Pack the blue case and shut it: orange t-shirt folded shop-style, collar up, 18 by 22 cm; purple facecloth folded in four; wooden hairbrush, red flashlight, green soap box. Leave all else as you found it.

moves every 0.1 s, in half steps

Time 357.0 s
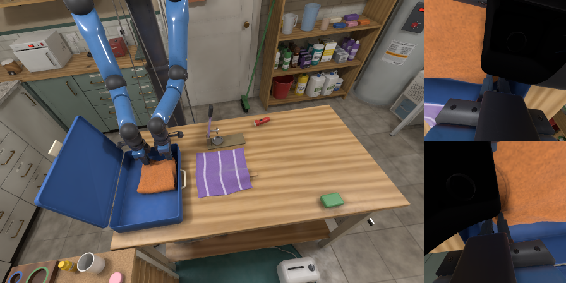C549 R400703398500600500512500401014e369631470 L430701402500600500487500599014e449629479

R500448500 L500450500498500501500
R499446498497498499505 L501448497497500499504
R500444491493498499500 L504448491495500498500
R497444483491500500509 L506448483490500499508
R497442474490500499500 L510446476490500499500
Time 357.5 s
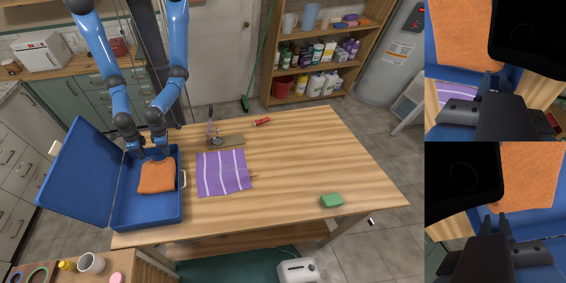C549 R400689396501600495513495401019e368632472 L431688400500600495487505599022e449631481

R496442468490500499507 L514444472490500499504
R495440462490500499500 L516444463490500499500
R494444460490500499500 L518448462490500499500
R495466475 L511466475
R498488492 L503490494497500499500
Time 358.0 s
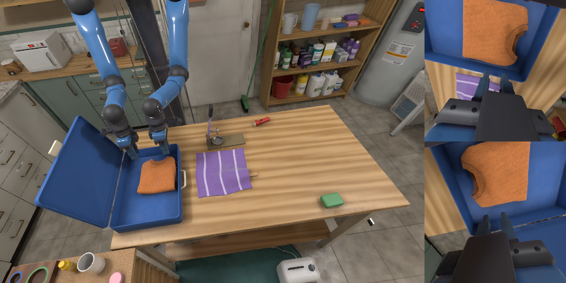C549 R398675387502599487513487402026e368630468 L435675392501599486487514598026e450629477

R500498500
hold
hold
hold
R505532504503500501496 L494532501504500500496
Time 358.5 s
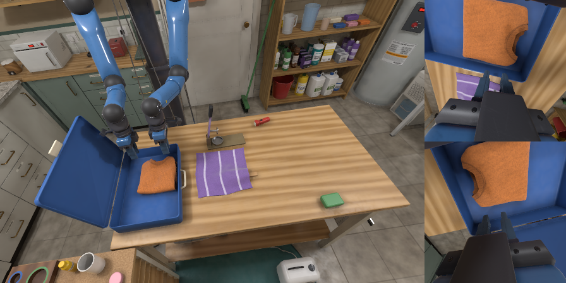C549 R399676387502599487513487402026e368630468 L434676392502599486487514598026e450629477

R508564507505500502492 L490564503507500501492
R508572507507502501500 L489570504510500501500
R507564505507502501488 L490562503510500501488
R506556506507500501500 L491554505508500502500
R504548507507500501500 L494544506507500501500
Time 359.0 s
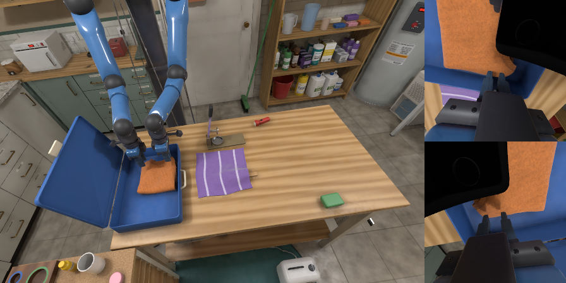C549 R401694389501600495512495401022e370629466 L432693393501600495487505599014e449626474

R501540506507500501500 L497538506505500502500
R501534506 L497532506503500501500
R501528506503500501500 L498528505503500501500
R501524506 L498526505503500501500
R500520504502500499500 L498520505503500501500
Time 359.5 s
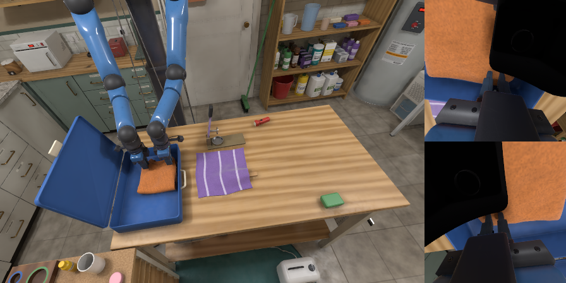C549 R401702390500600498512498401014e371627464 L431702394500600499487501599014e448624471

R498516505503500501500 L497514504503500501500
R499508503
hold
hold
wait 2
R500502500 L500502500
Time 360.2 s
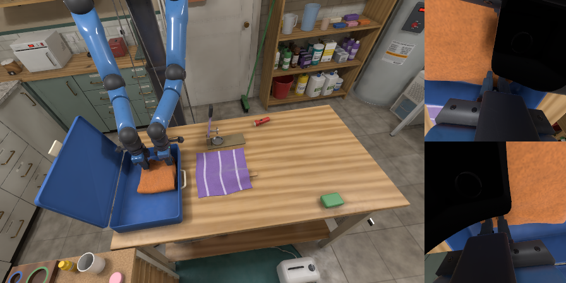C549 R401704391500600499512499401014e371626463 L431703395500600500487500599014e448624470

hold
hold
L498502501
R498502501
R499502503 L499500503
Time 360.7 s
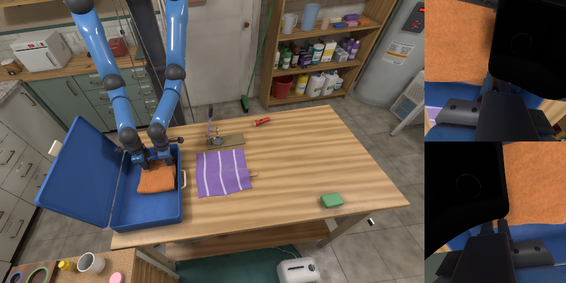C549 R401705391500600499512499401014e371626463 L431704395500600500487500599014e448624470

R499500507 L499500507
R499500510 L499502510
R498502513 L500502512
R500502512 L500502512
R499502510 L500502512
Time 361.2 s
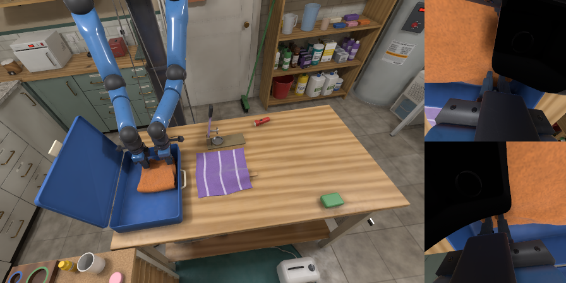C549 R401705393500600499512499401014e371628465 L431704397500600500487500599014e448625472

R499502510 L499500510
R499502510 L499502510
R499502510 L499502510
R500504512 L500502512
R500504512 L500502512
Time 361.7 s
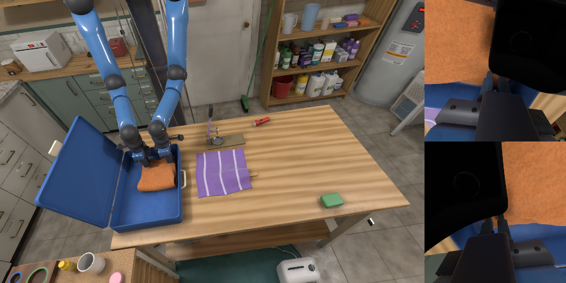C549 R400706395500600499512499401014e370630468 L430705399500600500487500599014e448627475

R498504513 L499502510
R499504510 L498500508
hold
R499502503502500499497
R498502501502500499509
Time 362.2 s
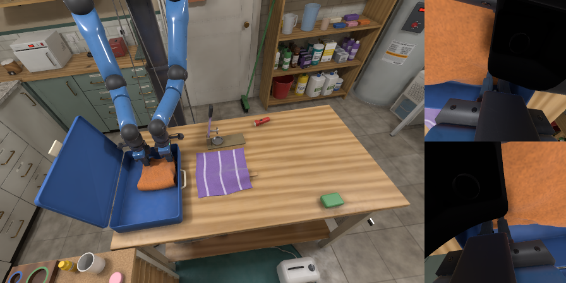C549 R400706397500600499512499401015e369630470 L430705401500600500487500599014e448628477

R498502501500500500490
R499502503500500500505
hold
hold
hold
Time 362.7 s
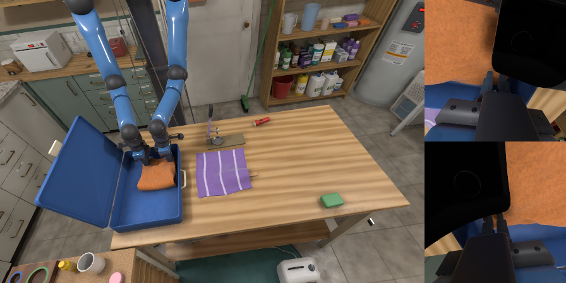C549 R400706397500600499512499401012e369631470 L430705401500600500487500599014e448628477

R500502500503500501503
hold
R500502500500500500497
hold
hold
hold
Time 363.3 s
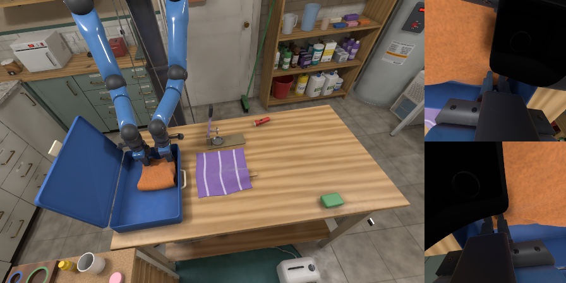C549 R400706397500600499512499401014e369630470 L430705401500600500487500599014e448628477

hold
R501480502 L501478502
R501458502503498501500 L501456502
R502446499500498500500 L500446500499498498500
R501444497498500501507 L501446497496498497506
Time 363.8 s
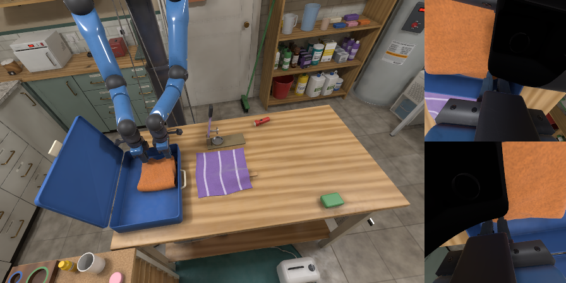C549 R400699397500600499513499401014e369631471 L430697401500600500487500599014e449629479

R499442489493500499500 L504444491492500498500
R498440480488500500512 L508442482488500500511
R497436470487500498500 L510440474487500498500
R497434463487500498516 L513440465487500498505
R495432455486500499500 L518436458487500498500
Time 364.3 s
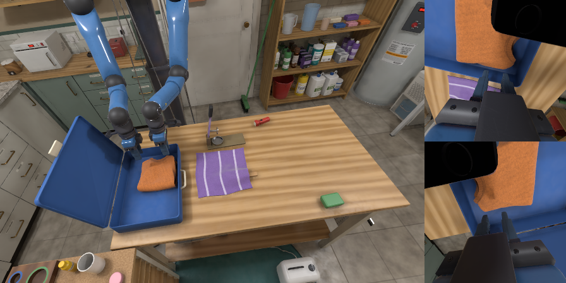C549 R400681391501599489513489401030e368631471 L432681396502599489487511598030e449630479

R493436456487500498500 L519438457487500498500
R496460472493500499500 L510462474
L502488492497500499500
R500500500
hold
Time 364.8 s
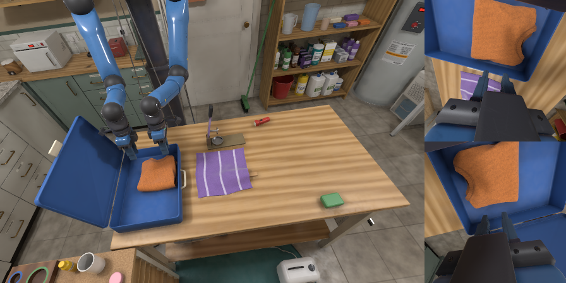C549 R399673385502599483513483402030e369630468 L435672390503599483487517598030e450628477

hold
L500500500
R500500496 L508486493496500500500
R499498487 L522460483487500498500
R499496482497500499500 L534444479480500497500
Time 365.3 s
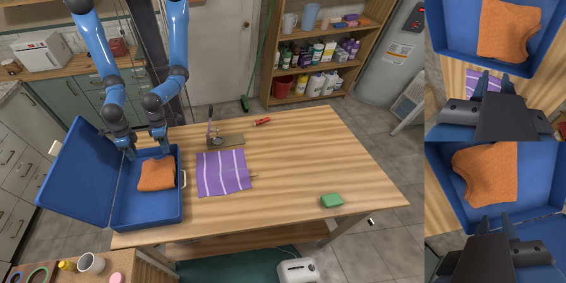C549 R399673383502599484513483402030e369629466 L437668388503598479487522597030e450629477

R501494481 L536438478480500497500
R501494481 L536438478480502497500
R499496482497500499500 L535438476480502497500
R498496480 L535440476480500497497
R500496479 L535438476480500497500
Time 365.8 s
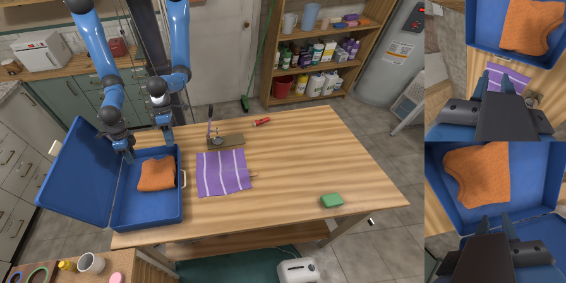C549 R399672378502598481513481403030e370627463 L447651381505591460488540591030e453629477

R500496484 L527452483483500498500
L512478493
L503496498
hold
hold
hold
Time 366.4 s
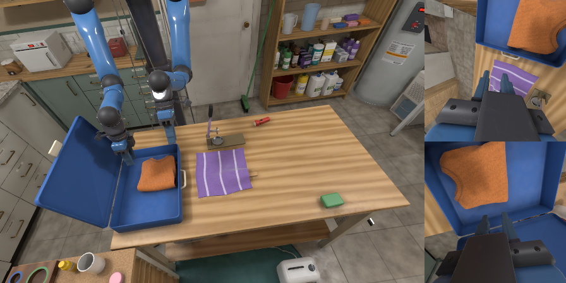C549 R399671376503598481513481403030e370626461 L451645379506588453489547587027e455629477

hold
B500502500
B501509500
B501519500
B501529500
B502539501
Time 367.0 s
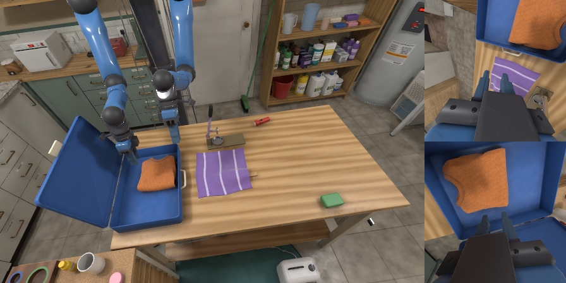C549 R405671376503598481513481403030e377626462 L457645379506588453489547588027e462629478

B502547501
B502552501
B503556501
B503558500
B503558500
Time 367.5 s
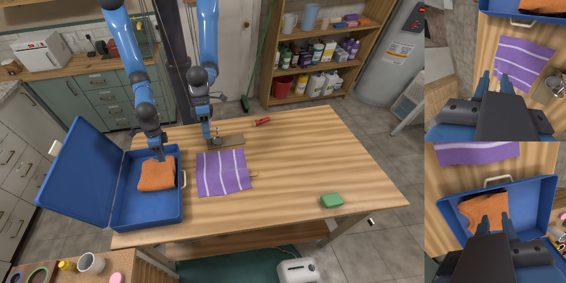C549 R436671379503598481513481403030e407626464 L488645382506588453488547587027e492629480

B503557501
B502555501
B502550500
L499498503 B502543500
B502535501
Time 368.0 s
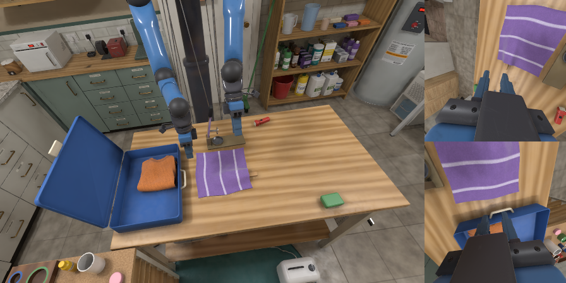C549 R464671381502598481513481403030e436626466 L516645384506588453488547587027e521629483

B501526501
B501516500
B500507500
hold
hold
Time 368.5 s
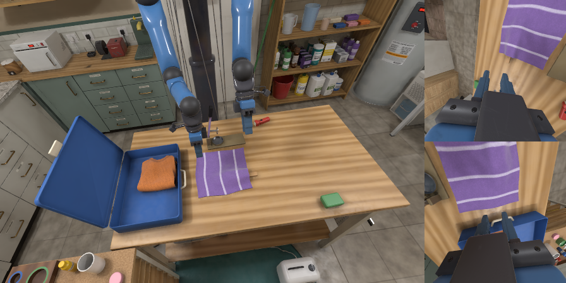C549 R474671382502598481513481403030e444626467 L526645385506588453488547587027e529629483

hold
hold
hold
hold
hold
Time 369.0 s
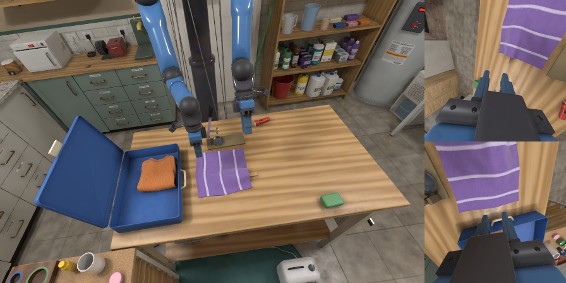C549 R474671382503598481513481403030e444626467 L526645385506588453488547587027e529629484

hold
hold
R498504501 L498504501
R500516500e500518500 L500516500e500518500
R503534501e500536500 L503534501e500536500
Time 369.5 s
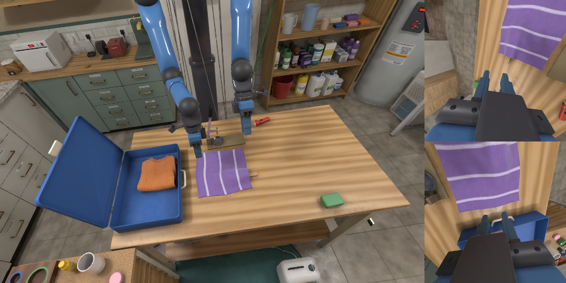C549 R473673382503598481513481403030e444627467 L525647385506588453488547587027e529631484

R502546499e500544500 L503546501e501544502
R500550500e500542500 L500550500e499544503
R498546501e498542501 L499548498e499542503
R498540501e500540500 L498540501e500540500
R500528500e501538497 L499526503e500538496
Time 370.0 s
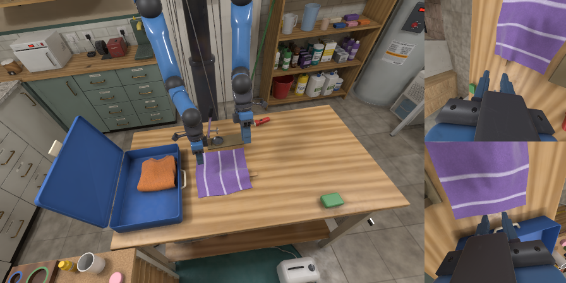C549 R473686382503598481513481403030e444639467 L525660385506588453488547587027e529642484

Re501524497 L501510502e500522496
hold
L500500500
hold
hold
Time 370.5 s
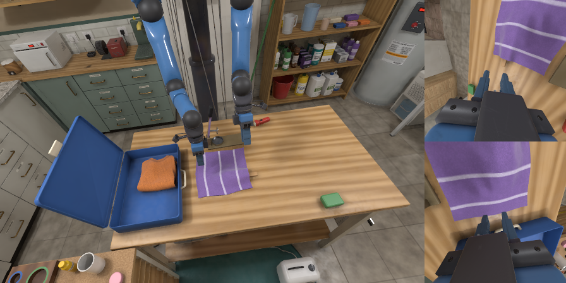C549 R473687382503598481513481403030e444642467 L525661385506588453488547587027e529645484

R495514498505502502500 L500536500514502501500
R488528495510504501500 L499572498527504503500
R486532492512504500500 L501584497531504503500
R486530492512504500500 L499582498531504503500
R487530493513504502500 L499580498531504503500
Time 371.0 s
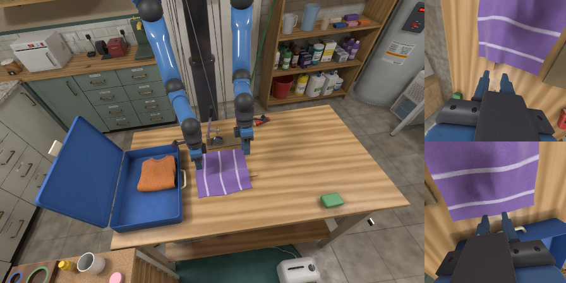C549 R471694380501599489511489401030e444639462 L525679385503597474490526596027e529641477

R486528496513504502500 L500578500530502504500
R486526496512504500500 L500574500530502504500
R488526495510502501500 L500570500527504503500
R494518497507502501500 L500546500517502502500
L499516503507500501500
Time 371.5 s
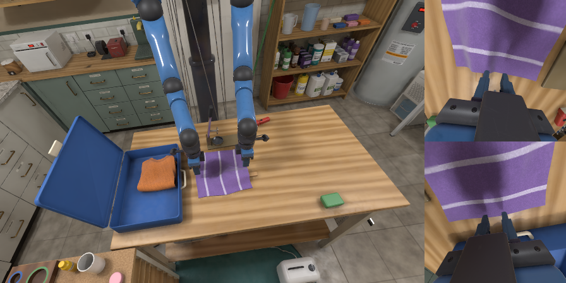C549 R468701379500600500508500400030e444633455 L525698384500600500492500600027e530631464

L499500503
R499496503
hold
hold
hold
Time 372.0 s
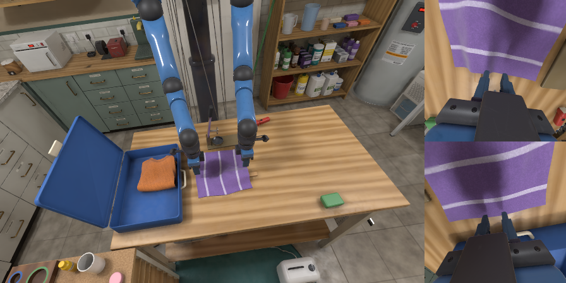C549 R467701379500600500507500400030e444633455 L525698385500600500492500600027e529630464

R502502499
hold
hold
R500498500
hold
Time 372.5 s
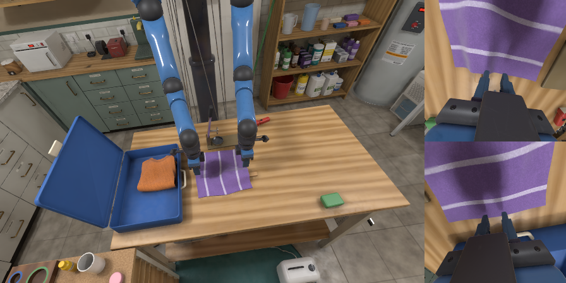C549 R468701379500600500507500400030e444633455 L525698385500600500492500600027e529630464

R500502500 L500504500
R500512500 L500518500
R500520500 L499528498
R500522500 L500532500500502500500
R500522500 L500532500
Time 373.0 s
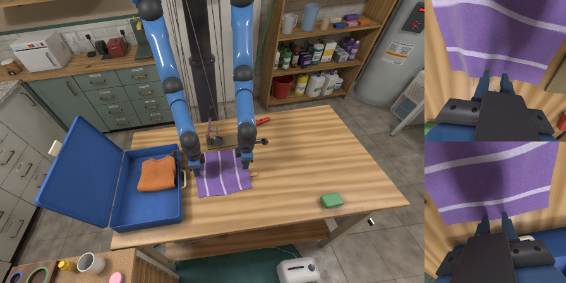C549 R468705379500600500507500400030e445632454 L525703384500600500493500600027e529629463

R498522501500498500500 L500532500
R498518501 L499526498
R500508500 L500514500
hold
R500500500498500501497 L501500502500500500497
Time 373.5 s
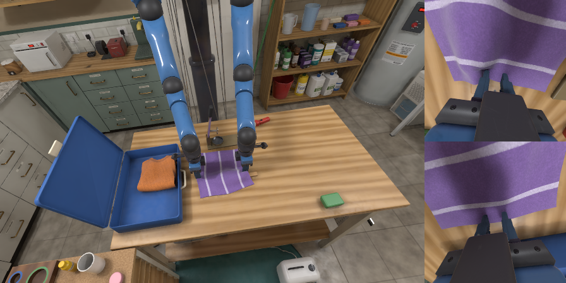C549 R468709379500600500508500400030e445631453 L525709384500600500493500600027e529627461

hold
hold
L500500500500500500509
hold
hold
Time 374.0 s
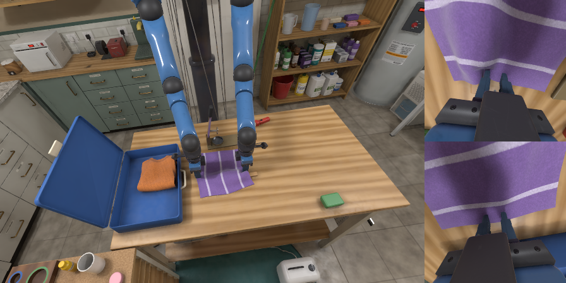C549 R468709379500600500508500400027e445631453 L525709384500600500493500600024e529627461

hold
R500502500 L500502500
R500504500
R500506500 L500502500
hold
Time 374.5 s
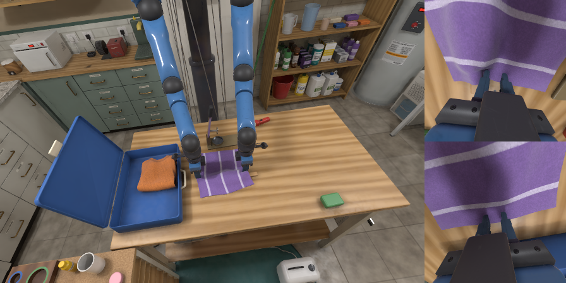C549 R468709379500600499508500400027e445631453 L525709384500600500493500600026e529627460

L500502500
L500504500
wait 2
R500506500
R500506500502500499495 L500504500500500500493
hold
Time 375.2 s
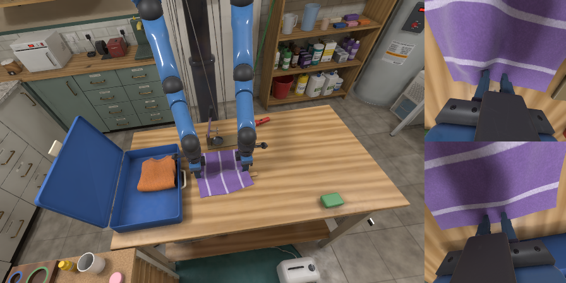C549 R468709379500600500508500400027e445630453 L525709384500600500493500600026e529627460

hold
L500504500500500500504
hold
hold
R499506503501500502494 L500504500500500500495
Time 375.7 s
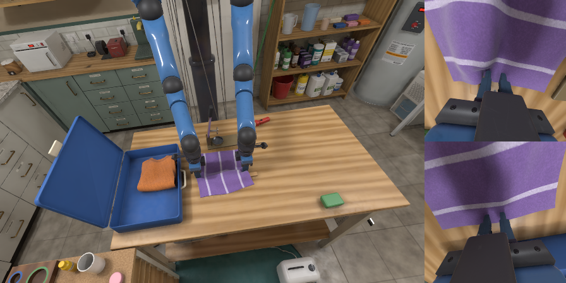C549 R468709379500600500508500400022e445630453 L525709384500600499493500600020e529627461

hold
hold
hold
L500506500
L500504500
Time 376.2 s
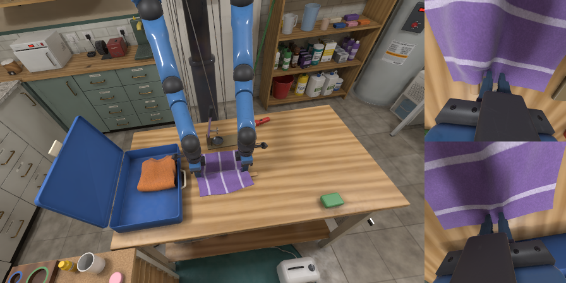C549 R468709379500600500508500400016e445630453 L525709384500600499493501600015e529627461

R501508502500500500494 L500504500500500500495
hold
R499506503
hold
hold
hold
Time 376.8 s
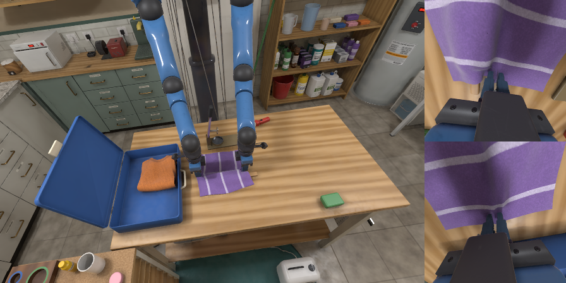C549 R468709379500600499508499400011e445631453 L525709384500600499493501600010e529627461

R499508503500500500497 L500504500502500499497
R501508502500500500497
L500504500500500500497
R498506501 L500504500500500500497
hold
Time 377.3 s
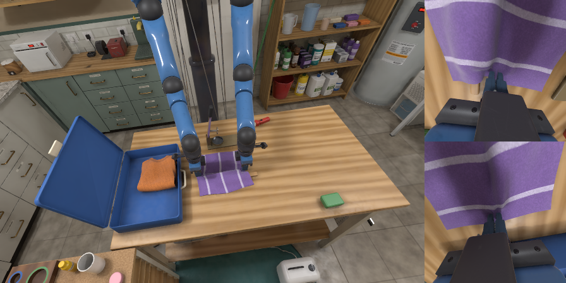C549 R468709379500600499508499400006e445631453 L525709384500600499493501600006e529627461

hold
R499506503503500501495
hold
R500508500
hold
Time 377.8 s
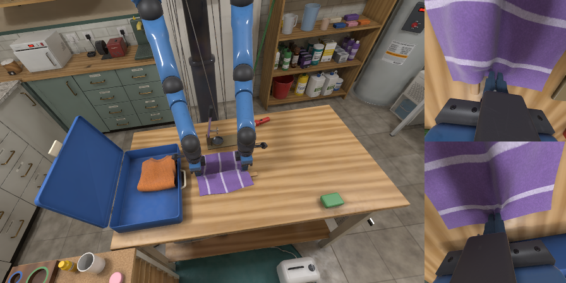C549 R468709379500600500508500400003e445630452 L525709384500600499493501600006e529627461

hold
L500506500500500500495
R499506503
hold
hold
R498508501 L501504502
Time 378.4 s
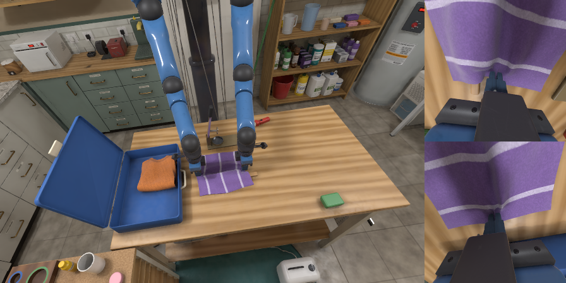C549 R468709379500600500508500400003e445630453 L525709384500600499493501600004e529627461

hold
hold
L502506499
hold
hold
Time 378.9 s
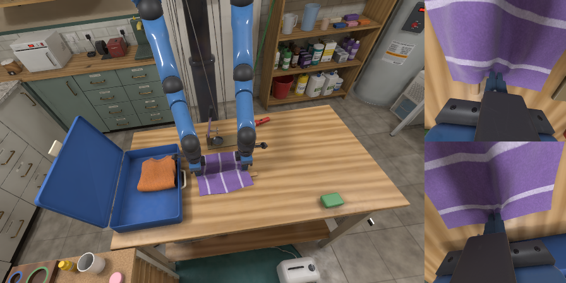C549 R468709379500600500508500400003e445630452 L525709384500600499493501600004e529627461

hold
R499504503 L501502502
R499494503e499490503 L501492502e501484497
R500476500e500468500 L502474499e500462496
R500458500e500460500 L502456499500500500500e501456497
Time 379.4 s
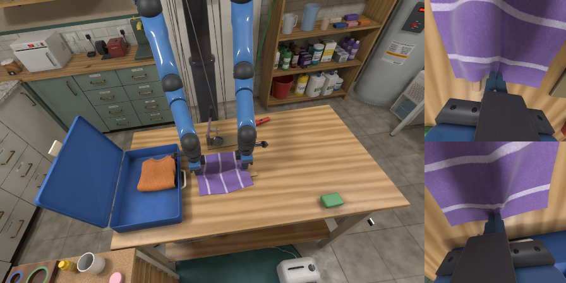C549 R468707379500600500508500400003e445627453 L525706384500600500493500600004e529624461

R499448503e498464505 L499448503e500464504
R499452503e498464505 L499450503e500464504
R500458500e500462500 L499458503e500460500
R500468500e500460500 L501468502e500456496
R500482500e501464497 L500482500e501460493
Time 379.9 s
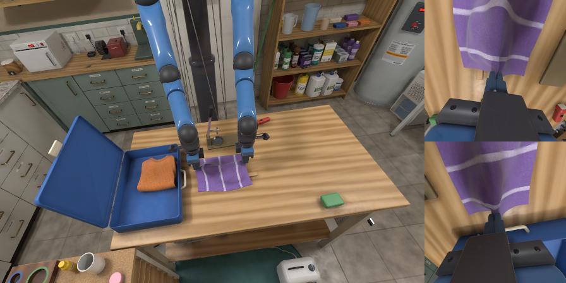C549 R468694379500600500508500400003e445616453 L525694384500600500493500600004e529613461

hold
hold
hold
L500498500
hold
R500482500496500500500 L501484502497500499500
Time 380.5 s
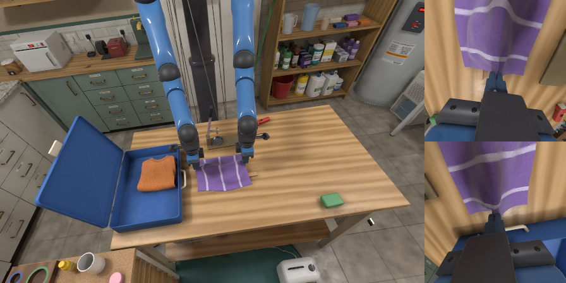C549 R468694379500600500508500400003e445614453 L525694384500600500493500600004e529610460

R499458503490500499500 L500458504493498499500
R499442507487500498500 L498444508488498500500
R498436508487500498500 L499438510487498498500
R498436505487500498500 L499438507487498498500
R499440503487500498500 L501440502487498498500
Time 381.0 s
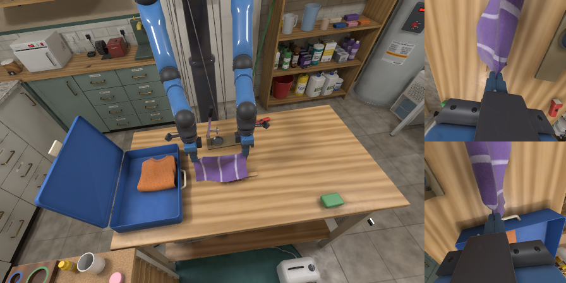C549 R467679380502599489508489401003e442623463 L525679386501599489492511599004e529621471

R501442497486500499500 L501442497485500497500
R502444495483500498500 L502444495483500498500
R502442495483500498500 L502444495482498496500
R500442496480500497500 L500442496480498497500
R500442496480500497500 L500442496480500497500
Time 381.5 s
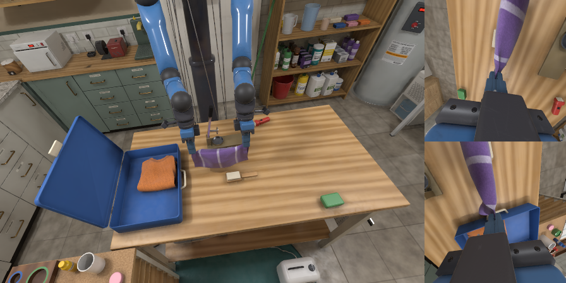C549 R468663379504596473508473404003e441627468 L525663384503596474491527596004e529625477

R501444497481500499500 L500442496480500497500
R502444495481500499500 L502444495480500497500
R501446493480500497500 L502446495480500497500
R501446493480498497500 L501446493480500497500
R501446493480498497500 L500446491482500496500
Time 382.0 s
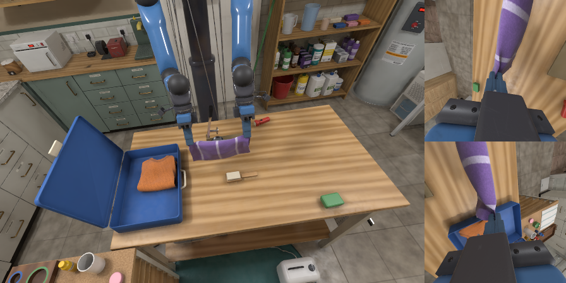C549 R468648377506590456508456411003e441629472 L525648383506590456492544589004e529628481

R501458493485500497500 L502458495486500499500
R501480497 L501480497
hold
hold
hold
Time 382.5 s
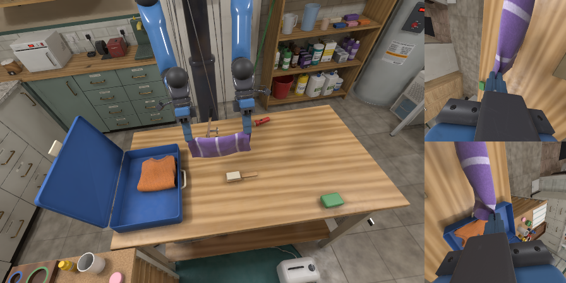C549 R468642377507587450507450414003e441629472 L525642382506587451492550586004e529628482

hold
hold
L501498502
hold
hold
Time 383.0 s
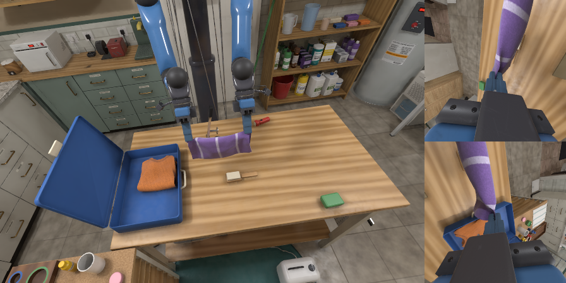C549 R468642377507587450507450414003e441629472 L525642382506587451492550586004e529628482

hold
hold
hold
hold
hold
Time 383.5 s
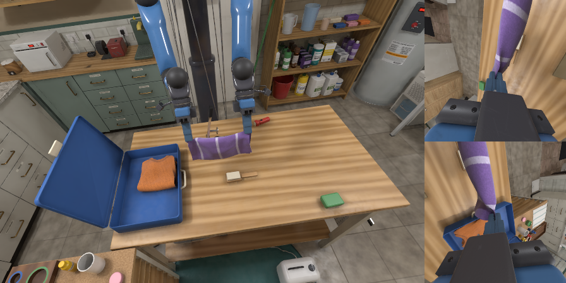C549 R468642377507587450507450414003e441629472 L526642382506587451492550586004e529628482

hold
hold
hold
hold
hold
